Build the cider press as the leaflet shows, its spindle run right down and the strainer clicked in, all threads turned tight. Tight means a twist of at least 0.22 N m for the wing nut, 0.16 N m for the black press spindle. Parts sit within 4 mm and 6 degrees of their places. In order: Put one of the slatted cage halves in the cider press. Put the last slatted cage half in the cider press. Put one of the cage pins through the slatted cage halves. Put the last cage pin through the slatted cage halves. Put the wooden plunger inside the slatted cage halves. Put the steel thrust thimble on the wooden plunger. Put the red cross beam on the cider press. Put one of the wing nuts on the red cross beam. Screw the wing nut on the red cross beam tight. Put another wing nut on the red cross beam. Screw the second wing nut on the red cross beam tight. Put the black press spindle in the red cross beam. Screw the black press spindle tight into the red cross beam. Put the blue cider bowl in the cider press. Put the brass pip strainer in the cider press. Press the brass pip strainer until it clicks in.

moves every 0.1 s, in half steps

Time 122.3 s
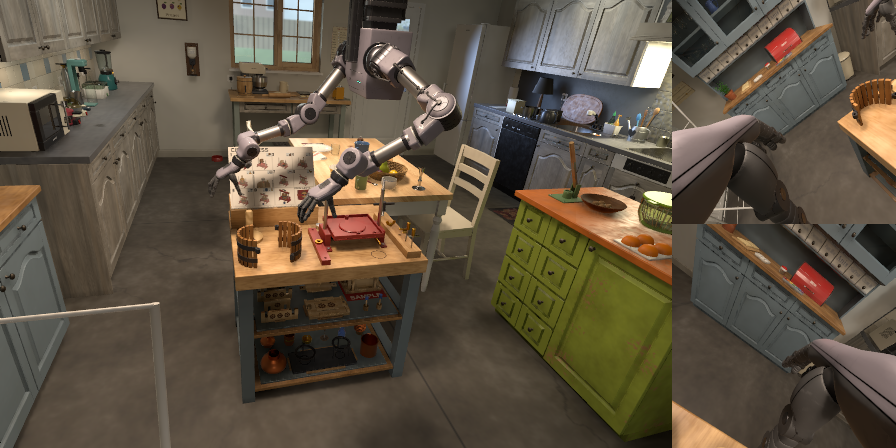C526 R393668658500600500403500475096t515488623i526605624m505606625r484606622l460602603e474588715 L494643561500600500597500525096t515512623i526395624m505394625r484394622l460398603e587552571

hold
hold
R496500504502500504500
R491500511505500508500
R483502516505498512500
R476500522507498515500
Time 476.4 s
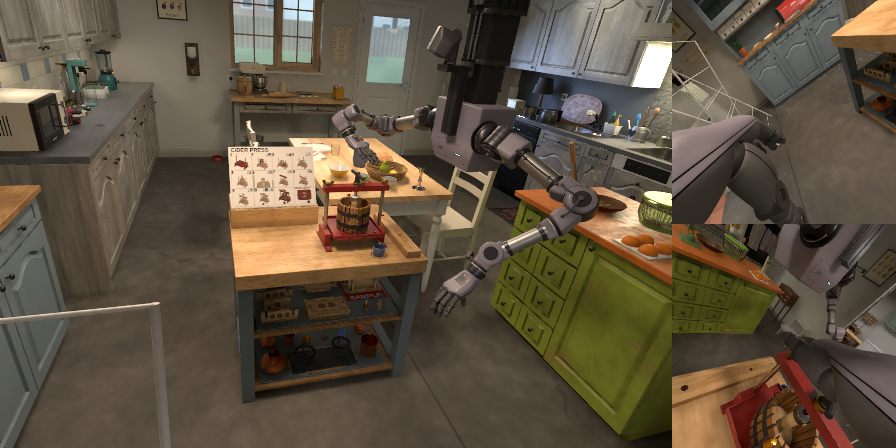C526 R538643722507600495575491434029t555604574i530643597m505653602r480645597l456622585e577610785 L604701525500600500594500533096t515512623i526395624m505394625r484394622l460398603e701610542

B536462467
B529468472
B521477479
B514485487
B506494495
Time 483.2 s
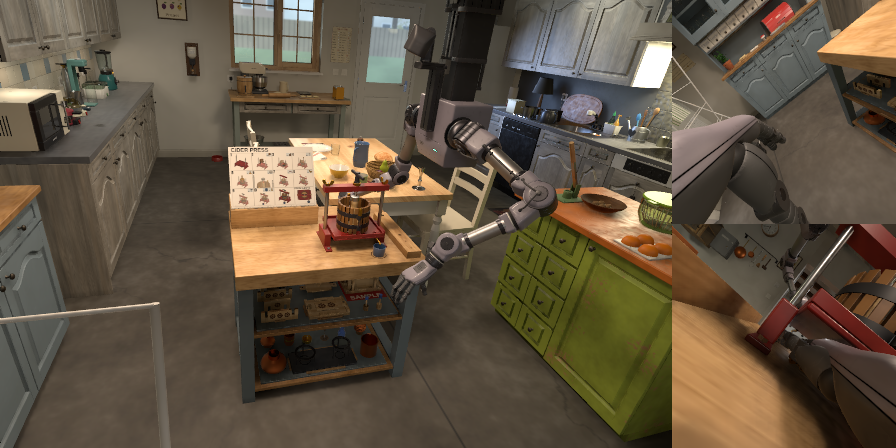C526 R547738705515583446522444420022t555604574i530639602m505642613r481634608l456622585e595664753 L577701537500600500597500525096t515512623i526395624m505394625r484394622l460398603e670610547

Ri499495505m500492506r501493506
Ri499495505m500492505r501492505
Ri499493506m500492505r501492505
Ri499493506m500491505r501492505
Ri499493506m500492504r501492504
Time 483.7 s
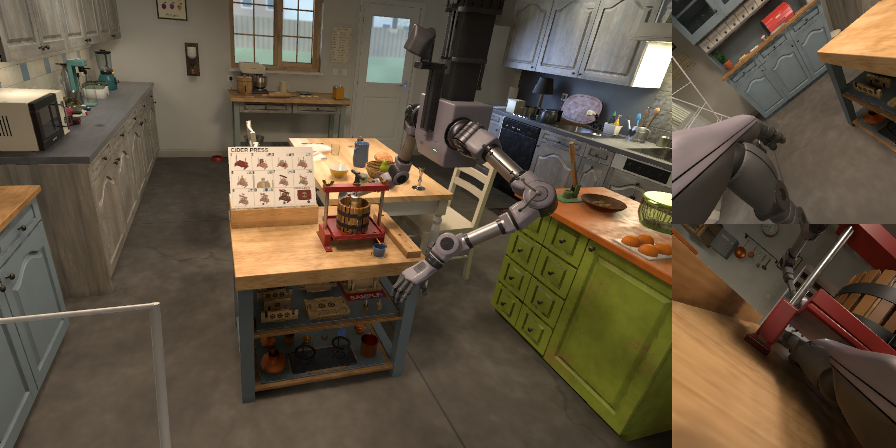C526 R547738705515583446522444420010t555604574i529630611m505629621r482622616l456622585e595664753 L577701537500600500597500525096t515512623i526395624m505394625r484394622l460398603e670610547

Ri499493505m500494503r501493503
Ri499493505m500493503r501494503
Rm500491504r501491504
R500504504
R501506508m500494503r501491503
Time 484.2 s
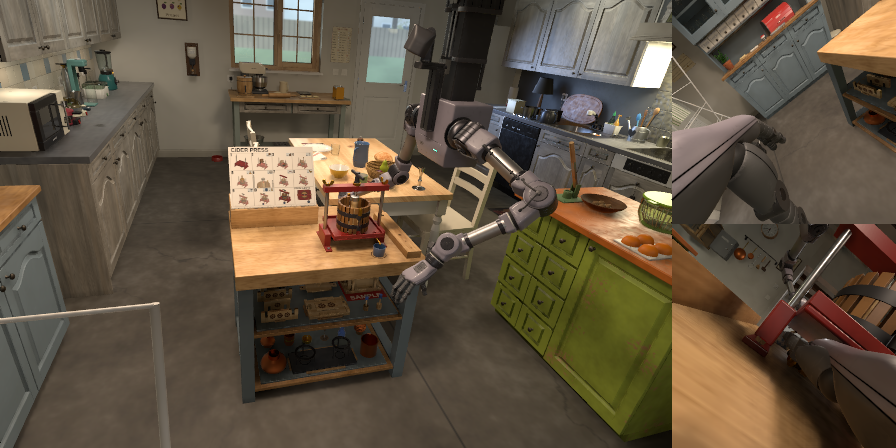C526 R547737705515582445522443421005t555604574i528625615m505624623r483616619l456622585e595664753 L577701537500600500597500525096t515512623i526395624m505394625r484394622l460398603e670610547

R499508516m500495502r501492503
R496506524r501492503
R493506535m500496501r501492503
R494506541506500499500m500497501r501492503
R492508545m500499501
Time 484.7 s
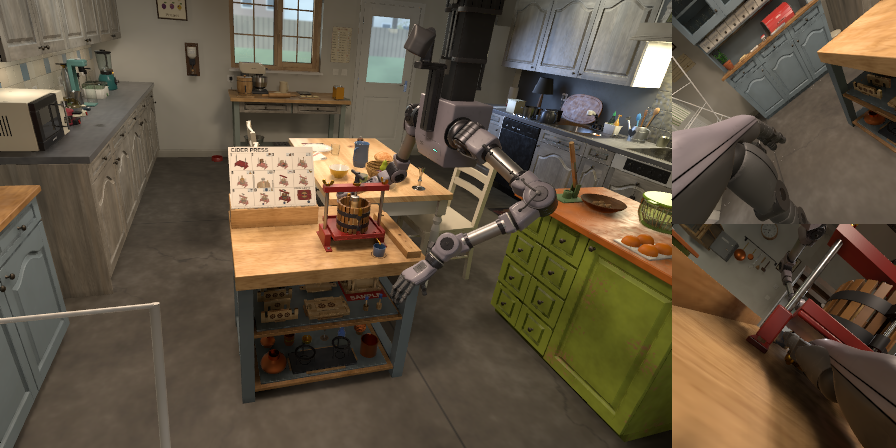C526 R545737711515583446522444420005t555604574i528626614m505623623r483614619l456622585e593662756 L577701537500600500597500525096t515512623i526395624m505394625r484394622l460398603e670610547

R492508547506500501500
R492506547m500497501r501493502
R494506547
R494506543
R494506541506500501500m500498501r501492503
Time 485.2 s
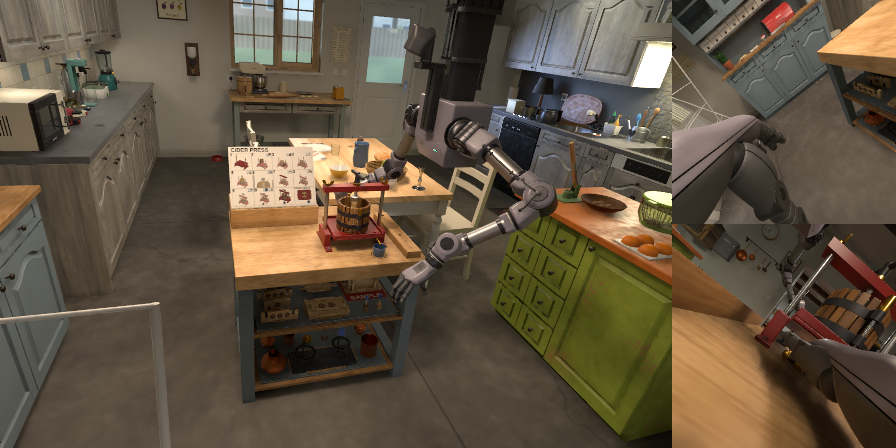C526 R542737722514583446522444420005t555604574i528626614m505623623r483614619l456622585e588660761 L577701537500600500597500525096t515512623i526395624m505394625r484394622l460398603e670610547

R493506537m500499501
R495506535i499495503r501493503
R497508532i499495503m500496502r501494502
R497508530506500499500i499495503m500493503r501495502
R497506530i499495503r500496502
